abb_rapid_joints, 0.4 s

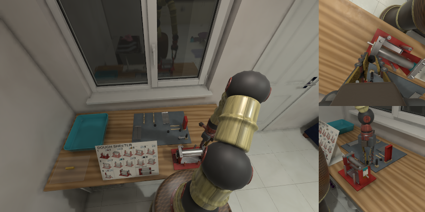R joints 54 15 40 108 1 17 117, 285 -345 178, 0 0 -100, -13 99 0, 22. Torso joints 379. Base. Camera 46 150 1090, 60 -31 -74, -46 -89 0
MoveAbsJ [54.0,14.8,40.4,107.9,1.4,16.8,117.4], vmax, fine, tool0;
g_MoveTo 22.1;
Set_torso [378.9];
Set_base [0.0,0.0,0.0];

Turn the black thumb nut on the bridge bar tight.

MoveAbsJ [54.0,14.8,40.2,108.0,1.1,16.8,143.3], vmax, fine, tool0;
g_MoveTo 0.4;
Set_base [-0.2,0.0,0.0];
